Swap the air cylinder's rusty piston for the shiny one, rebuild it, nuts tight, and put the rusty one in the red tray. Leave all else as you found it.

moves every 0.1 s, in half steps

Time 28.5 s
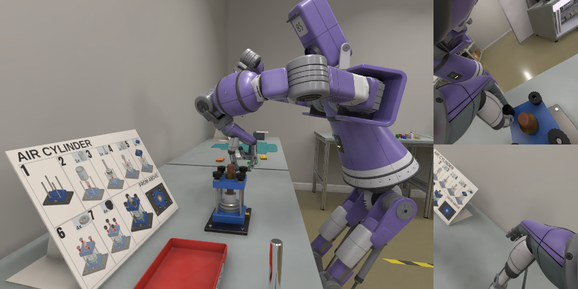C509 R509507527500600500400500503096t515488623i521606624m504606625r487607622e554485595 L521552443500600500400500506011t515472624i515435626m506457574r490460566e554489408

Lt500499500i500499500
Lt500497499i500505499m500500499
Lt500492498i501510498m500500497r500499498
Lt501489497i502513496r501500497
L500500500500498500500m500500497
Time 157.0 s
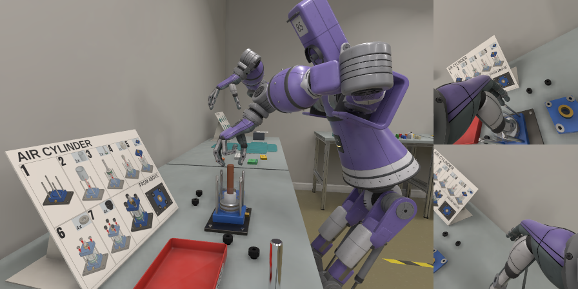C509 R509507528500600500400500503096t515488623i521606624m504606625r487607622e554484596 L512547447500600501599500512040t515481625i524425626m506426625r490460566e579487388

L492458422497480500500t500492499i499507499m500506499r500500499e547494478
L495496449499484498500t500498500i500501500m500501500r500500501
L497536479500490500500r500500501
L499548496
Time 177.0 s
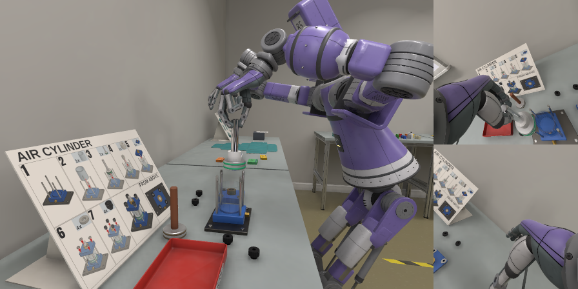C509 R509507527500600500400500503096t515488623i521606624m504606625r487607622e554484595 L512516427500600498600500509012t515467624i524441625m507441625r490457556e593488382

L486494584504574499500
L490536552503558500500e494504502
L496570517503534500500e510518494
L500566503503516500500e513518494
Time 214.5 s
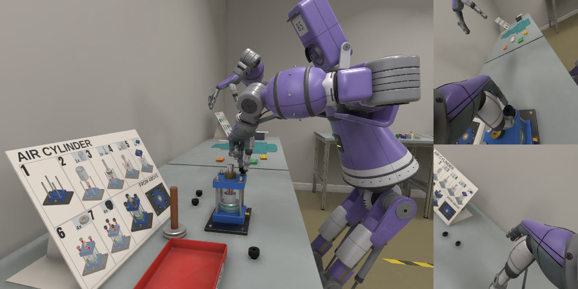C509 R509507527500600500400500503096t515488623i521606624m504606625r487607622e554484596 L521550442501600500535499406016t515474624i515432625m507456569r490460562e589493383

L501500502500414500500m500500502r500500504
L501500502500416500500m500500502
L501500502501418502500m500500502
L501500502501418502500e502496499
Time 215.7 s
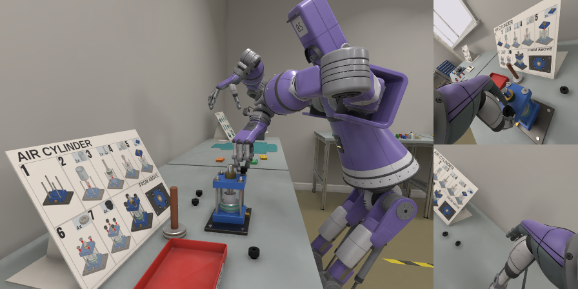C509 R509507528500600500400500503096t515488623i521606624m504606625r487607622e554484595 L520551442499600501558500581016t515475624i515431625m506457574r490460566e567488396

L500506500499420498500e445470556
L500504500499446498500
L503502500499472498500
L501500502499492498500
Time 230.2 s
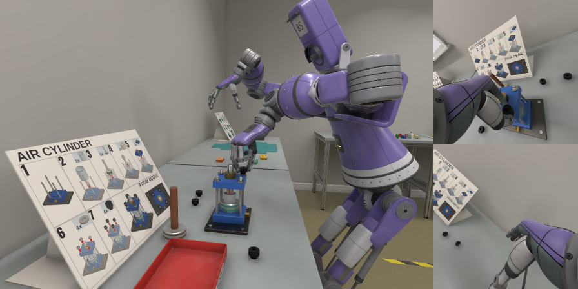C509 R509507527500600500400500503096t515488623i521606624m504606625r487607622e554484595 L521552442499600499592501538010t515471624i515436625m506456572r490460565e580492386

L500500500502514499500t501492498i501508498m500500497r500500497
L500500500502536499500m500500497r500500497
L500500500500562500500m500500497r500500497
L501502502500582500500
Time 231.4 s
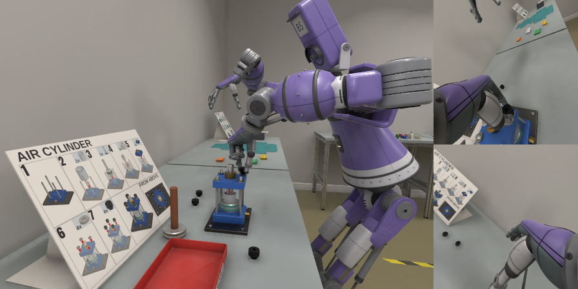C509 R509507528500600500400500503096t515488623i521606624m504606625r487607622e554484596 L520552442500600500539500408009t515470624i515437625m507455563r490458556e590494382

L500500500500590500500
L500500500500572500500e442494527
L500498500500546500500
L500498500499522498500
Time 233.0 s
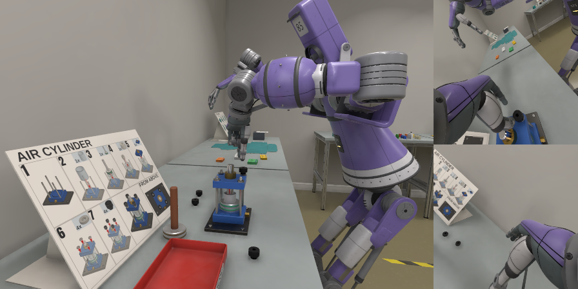C509 R510507527500600500400500503096t515488623i521606624m504606625r487607622e554484595 L518542444500600500516500401018t516476624i515430625m507457568r490459560e582490386

L431518542500406500500i500499500m499500506r500501505e484486509
L429530544501418502500e466486519
L431534542500422503500r500500502e453482528
L435534541500426503500e444484536
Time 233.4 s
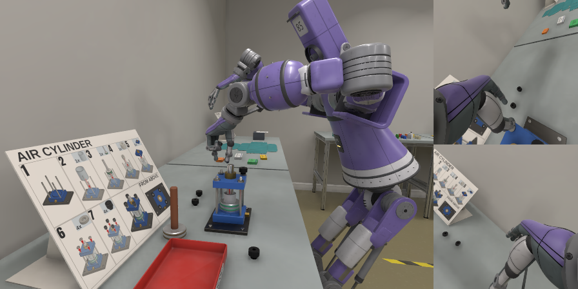C509 R509507527500600500400500503096t515488623i521606624m504606625r487607622e554484595 L504546452501600500568499427020t515477624i515428625m506457573r490460565e575487390

Re502500499 L436534540500430503500e438508541
Re500498500 L435542541500422503500e430540551
L432550541498414501500e421550567
L438562536498406501500m500500501e417544584
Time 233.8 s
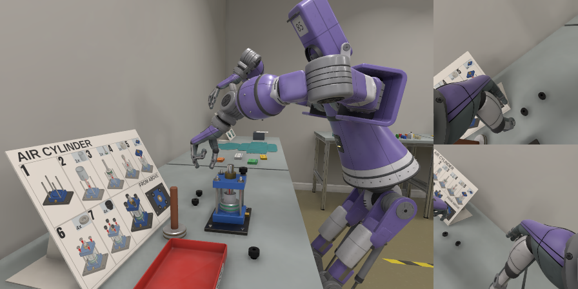C509 R509506527500600500400500503096t515488623i521606624m504606625r487607622e554483596 L488556462501600501599499485020t515477624i515428625m506457573r490460566e560492401

L459582526497404503500e426546589
L476578515498416504500e445546577
L491558508498442504500e467536556
L500536500498470501500e482522531
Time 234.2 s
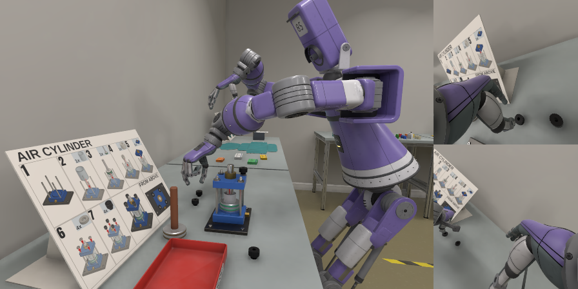C509 R509507528500600500400500503096t515488623i521606624m504606625r487607622e554484596 L482571466500600501590500543020t515477624i515428625m506457574r490460566e548501417

L502516499497488500500
hold
hold
hold
hold
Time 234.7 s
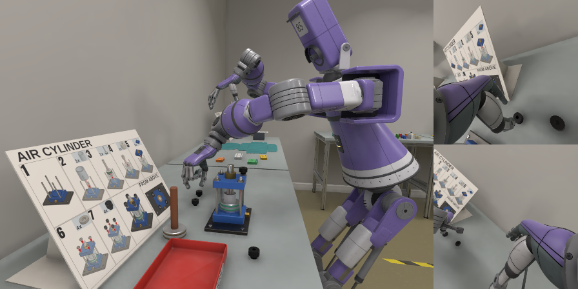C509 R509507527500600500400500503096t515488623i521606624m504606625r487607622e554484596 L482573465500600500588500547020t515477624i515428625m506457574r490460566e547502419

hold
hold
L500516500
L500532500
L500546500
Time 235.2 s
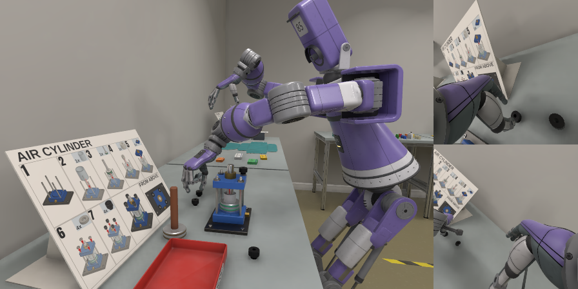C509 R509507527500600500400500503096t515488623i521606624m504606625r487607622e554484596 L482577465500600499588500547020t515477624i515428625m506457574r490460566e547504419

L501552502
L501546502
L500536500
L500518500
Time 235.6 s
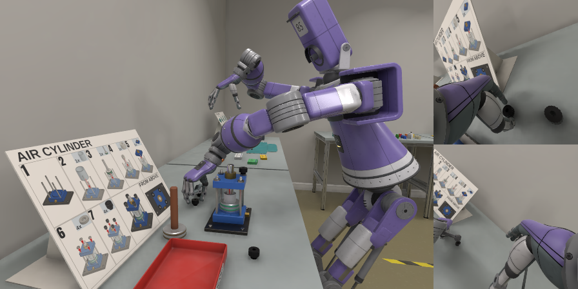C509 R509507527500600500400500503096t515488623i521606624m504606625r487607622e554484596 L482586465500600499588500547020t515477624i515428625m506457574r490460566e546510421

hold
L500500500
hold
Lt500499501i500502500
Lt500493501i500508500
Lt500494500i500507500
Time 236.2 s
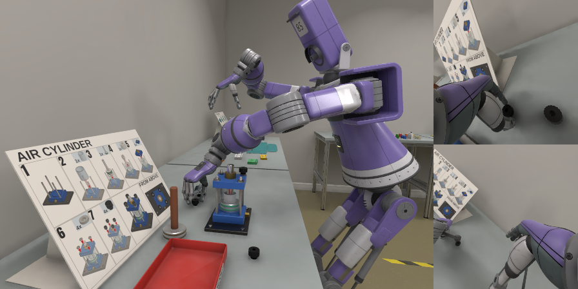C509 R509507527500600500400500503096t515488623i521606624m504606625r487607622e554484596 L482586466500600500588500547017t516475625i515431625m506457574r490460566e546510421

Lt500495499i500506499m500499499r500500499
Lt500498500i500502500m500499500r500501500
Lt499500500i499500500
Lt500496499i500504499
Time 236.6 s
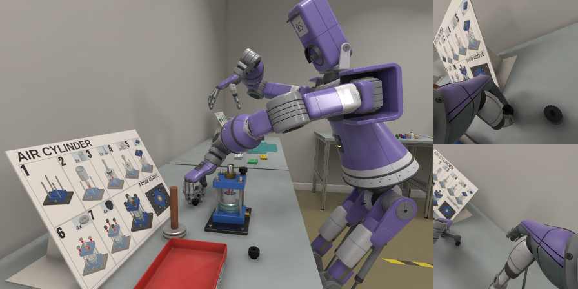C509 R509507527500600500400500503096t515488623i521606624m504606625r487607622e554484596 L482586466500600500588500547011t516472624i515435625m506456574r490460566e546510421

Lt500492498i501509498m500500497r500500497
Lt501490497i502511497
Lm500500497r500500497
Lt500489497i501510497m500500497r500500497
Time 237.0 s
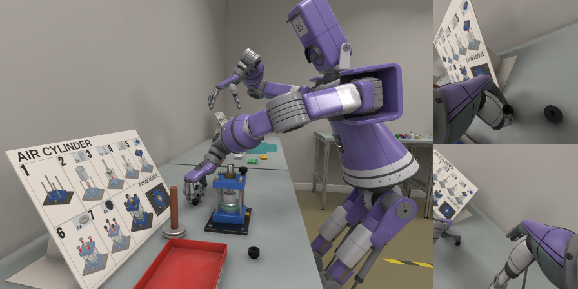C509 R509507527500600500400500503096t515488623i521606624m504606625r487607622e554484596 L482586466500600500588500547009t515470624i516437625m506456571r490460563e546510421

Lt501489497m500500497r500500497
Lm500500497r500500497
L500498500m500500497r500499497
L500486500502494499500e497486503
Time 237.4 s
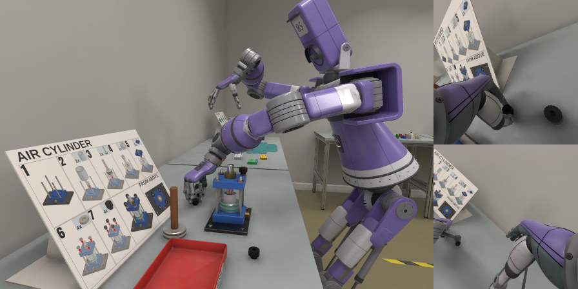C509 R509507527500600500400500503096t515488623i521606624m504606625r487607622e554484596 L482586466500600500588500547009t515470624i515437625m506456567r490460559e546510421

L502468499500484500500m500500497r500499498
L503438495500460500500
L508416485500434500500
L516412464500420500500m500499498r500499499e489466515
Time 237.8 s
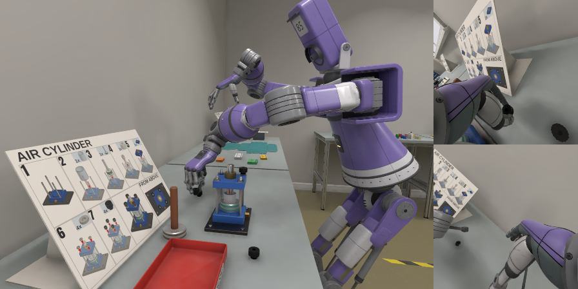C509 R509507527500600500400500503096t515488623i521606624m504606625r487607622e554484596 L482577464500600500576500565009t515470624i515437625m506456564r490459557e545505423

L529416442499412498500e495466504
L537428427499412498500e504472489
L539438420499416498500r499499499e508460482
L542442415499416498500e511440479
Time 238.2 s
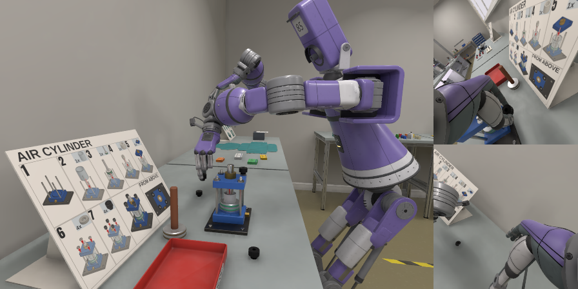C509 R509507527500600500400500503096t515488623i521606624m504606625r487607622e554484596 L490558449499600500514500599009t515470624i515437625m506455562r490458556e545497421

L541438416499418498500e516430478
L541444419500420497500e518430481
L537452424500424497500e518434487
L524480452499440498500e509458498
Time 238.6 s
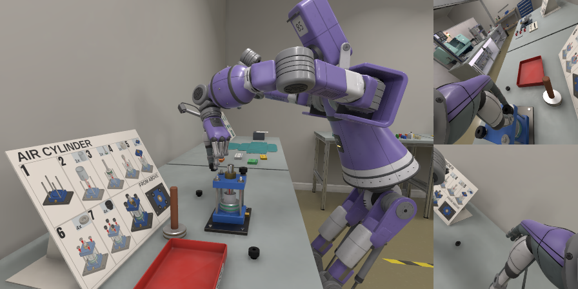C509 R509507527500600500400500503096t515488623i521606624m504606625r487607622e554484596 L499546432500600500456499590009t515470624i515437625m506455562r489457555e549482417

L511508477499458498500e498486510
L502512493499480498500
L499502498500494500500
hold
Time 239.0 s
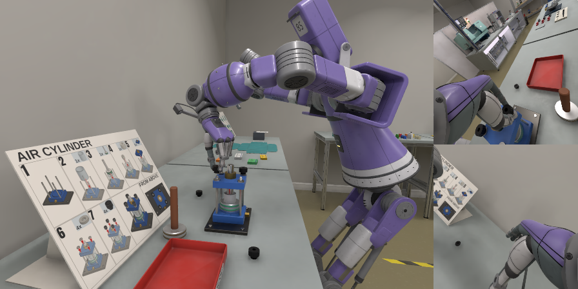C509 R509507528500600500400500503096t515488623i521606624m504606625r487607622e554484596 L500548430500600500440500580009t515470624i515437625m506455562r489457555e549481418

hold
hold
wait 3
L502502499
L502506499
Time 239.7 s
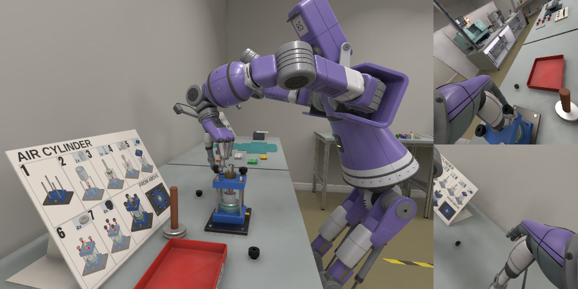C509 R509507527500600500400500503096t515488623i521606624m504606625r487607622e554484596 L500548429500600500440500580009t515470624i515437625m506455562r489457555e549481418

L500508500
L500508500
L500508500
L500508500
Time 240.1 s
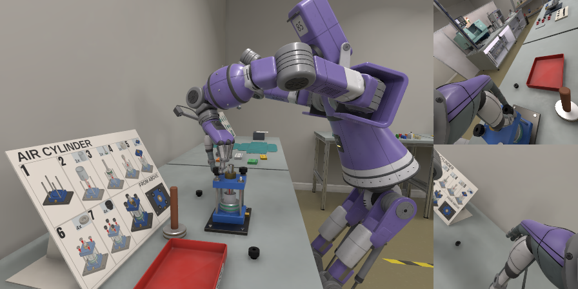C509 R509507527500600500400500503096t515488623i521606624m504606625r487607622e554484596 L501549429500600500440500580009t515470624i515437625m506455562r489457555e549482418

L500508500
L500508500
L500508500
L500506500
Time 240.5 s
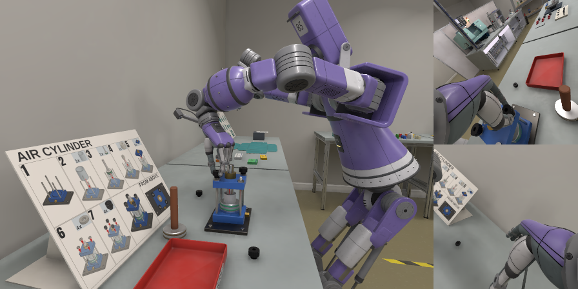C509 R509507527500600500400500503096t515488623i521606624m504606625r487607622e554484596 L501551429500600500440500580009t515470624i515437625m506455562r489457555e548483418

L500504500
hold
L500500500
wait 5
L500500500500524500500
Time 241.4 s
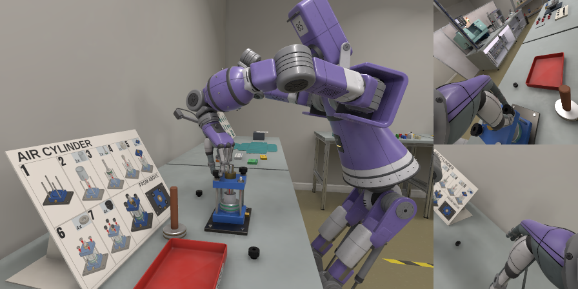C509 R509507527500600500400500503096t515488623i521606624m504606625r487607622e554484596 L501551429500600500440500580009t515470624i515437625m506455562r489457555e548483418

L500500500500552500500
L500500500500580500500
L499502498500600500500e540476452
L499502498500610500500
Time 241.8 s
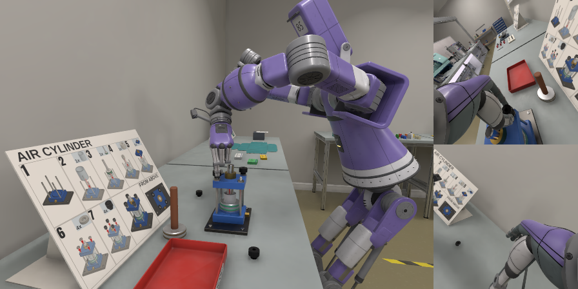C509 R509507528500600500400500503096t515488623i521606624m504606625r487607622e554484596 L500551429500600500493500600009t516470624i515437625m506455562r489457555e554479411

L500502500500612500500e560502429
L500502500502614499500
L500500500503612500500e582540417
L500500500501612502500t500490498
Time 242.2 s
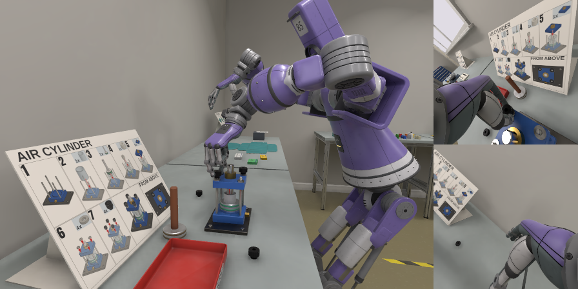C509 R509507527500600500400500503096t515488623i521606624m504606625r487607622e554484596 L501551429500600500578500562009t516470624i515437625m506455562r489457555e569483395

L500502500501610502500
L500502500500602500500e571522459
L500500500502592499500
L500502500503586500500
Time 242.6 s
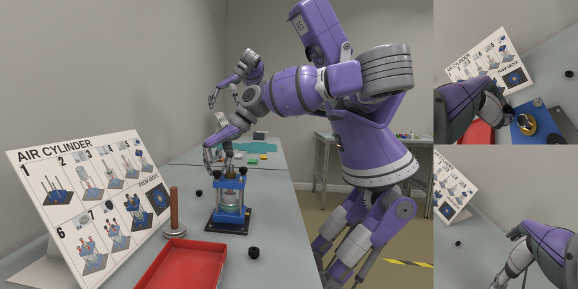C509 R509507527500600500400500503096t515488623i521606624m504606625r487607622e554483596 L501551429501600499600499491009t516470624i515436625m506455562r489457555e584488385

L502502499503580500500
L499500498502576499500
L499502498502572499500i502512497
L500500500501574502500e481522509
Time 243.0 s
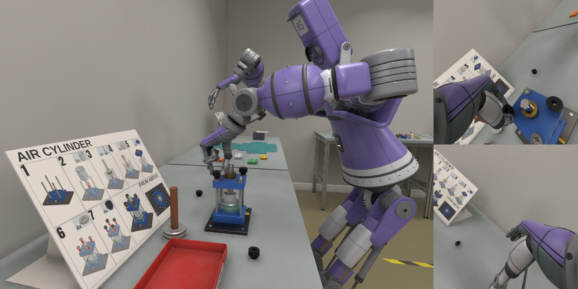C509 R509507528500600500400500503096t515488623i521606624m504606625r487607622e554483596 L501551429500600500579500439009t516470624i515436625m506455562r489457555e586490384

L500500500500578500500e471532512
L500502500500588500500
L500502500500600500500
L500502500500610500500
